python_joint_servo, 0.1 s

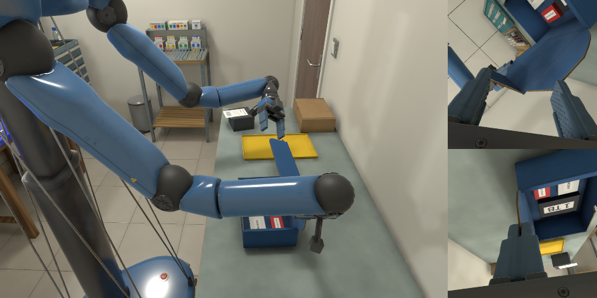R joints 9 35 66 35 -104 -90, 632 -173 187, 0 57 -82, -100 1 1, 2. L joints 19 31 64 67 -110 -55, 583 184 227, -2 -92 -40, 79 23 -57, 70. Torso joints 816. Base. Camera 455 -711 745, -4 83 -55, 100 3 -3
right.servo_j([0.151, 0.617, 1.147, 0.619, -1.819, -1.569])
right.gripper.move(0.002)
left.servo_j([0.327, 0.534, 1.120, 1.166, -1.924, -0.960])
left.gripper.move(0.070)
torso.move(0.816)
base.move(0.000, 0.000, 0.000)

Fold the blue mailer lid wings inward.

right.servo_j([0.152, 0.617, 1.147, 0.621, -1.820, -1.569])
right.gripper.move(0.000)
left.servo_j([0.304, 0.520, 1.254, 1.034, -1.925, -1.095])
